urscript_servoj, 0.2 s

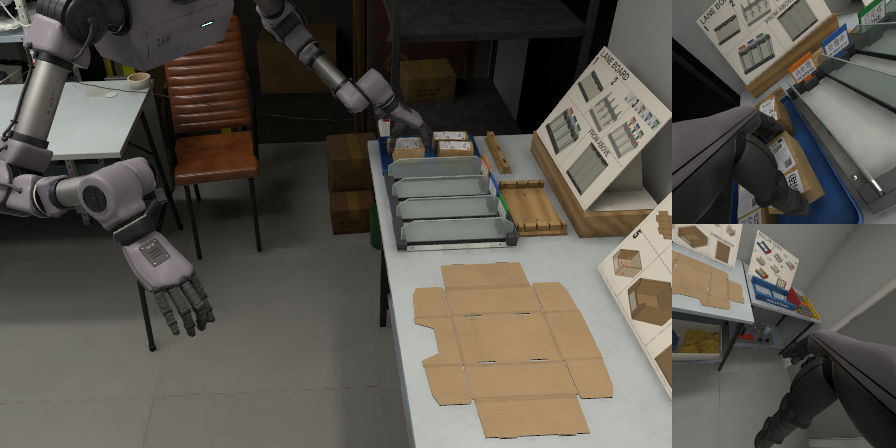R joints -2 40 120 31 -75 19, 468 -407 270, 0 0 -100, 100 0 0, 96, tips 15 -12 123, 26 105 124, 5 106 125, -16 106 122, -40 102 103. L joints -33 43 94 -1 -39 73, 297 565 68, 0 0 -100, -75 -66 0, 85, tips 15 3 125, 25 -97 126, 5 -98 125, -15 -98 122, -38 -92 108. Torso joints 612. Base. Camera 1181 -862 1016, -51 62 -59, 78 62 -2
servoj([-0.0371, 0.7034, 2.0936, 0.5457, -1.3169, 0.3397]) # right
rq_move(0) # right
set_thumb([0.015, -0.012, 0.123]) # right
set_index([0.026, 0.105, 0.124]) # right
set_middle([0.005, 0.106, 0.125]) # right
set_ring([-0.016, 0.106, 0.122]) # right
set_little([-0.040, 0.102, 0.103]) # right
servoj([-0.5790, 0.7493, 1.6429, -0.0110, -0.6866, 1.2734]) # left
rq_move(29) # left
set_thumb([0.015, 0.003, 0.125]) # left
set_index([0.025, -0.097, 0.126]) # left
set_middle([0.005, -0.098, 0.125]) # left
set_ring([-0.015, -0.098, 0.122]) # left
set_little([-0.038, -0.092, 0.108]) # left
set_torso([0.612])
set_base([0.000, 0.000, 0.0000])

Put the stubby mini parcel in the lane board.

servoj([-0.0357, 0.7043, 2.0924, 0.5458, -1.3167, 0.3391]) # right
servoj([-0.5983, 0.8378, 1.7710, 0.0476, -0.8007, 1.3113]) # left
rq_move(68) # left
set_thumb([0.016, -0.022, 0.126]) # left
set_index([0.024, -0.085, 0.127]) # left
set_middle([0.005, -0.089, 0.125]) # left
set_ring([-0.015, -0.092, 0.122]) # left
set_little([-0.037, -0.093, 0.108]) # left
